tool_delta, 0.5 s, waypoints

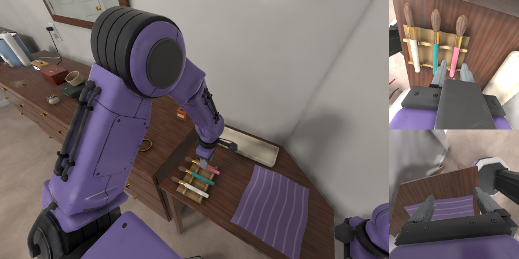R 388 544 75, 0 100 0, -55 0 -83, 94. L 49 559 370, 0 100 0, 49 0 87, 36. Base. Camera 630, 0 71 71, 100 0 0

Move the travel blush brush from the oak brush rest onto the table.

R500500500 L496501540500499500501 B500500500
